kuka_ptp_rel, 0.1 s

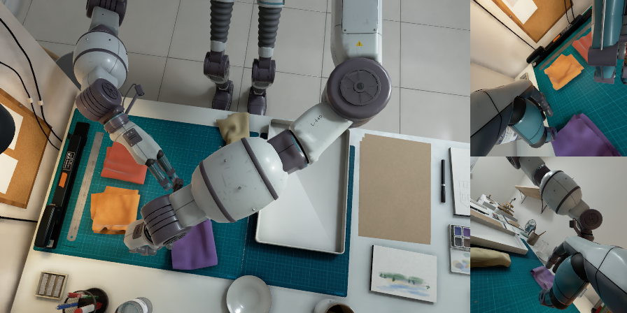R joints 30 28 -9 116 62 -52 -31, 667 -135 118, 36 37 -86, 59 62 52, 50, tips 21 23 153, 30 93 155, 6 93 155. L joints 104 11 -96 65 83 -52 -32, 853 -115 91, 20 27 -94, -16 96 24, 25, tips 21 -36 153, 30 -81 155, 6 -81 155. Torso joints 466. Base. Camera 871 78 1038, -29 -3 -96, -14 99 1

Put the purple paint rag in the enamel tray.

R: PTP_REL {A1 0.02, A2 -0.03, A3 -0.04, A4 0.04, A5 -0.11, A6 -0.03, A7 0.07}
R: GRIP(50.3)
L: PTP_REL {A1 -0.29, A2 1.22, A3 0.66, A4 0.86, A5 0.57, A6 0.18, A7 0.45}
L: GRIP(27.0)
L: SET_thumb({thumb_x -0.3, thumb_y 2.3, thumb_z 0.0})
L: SET_index({index_x 0.0, index_y -1.9, index_z 0.0})
L: SET_middle({middle_x 0.0, middle_y -1.5, middle_z 0.0})
